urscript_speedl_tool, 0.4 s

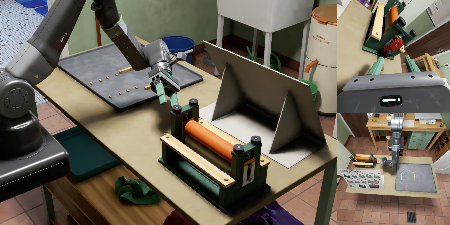R -5 766 1317, 18 41 -90, -55 -72 -43, 62. Base. Camera 890, -1 51 86, 100 1 0

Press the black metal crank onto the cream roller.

speedl(in_tool([0.038, 0.048, -0.052, 0.00, 0.00, 0.00]), a=5)
rq_move(101)
set_base([0.000, 0.000, 0.000])
